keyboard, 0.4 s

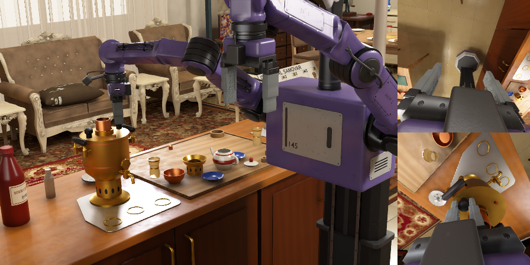R -274 491 1768, 0 100 0, 23 0 -97, 24. L 89 275 1088, 0 100 0, -68 0 74, 94. Base. Camera 1684, -1 29 96, 100 3 0

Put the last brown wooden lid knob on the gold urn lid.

R> d1 r2 w1 z15
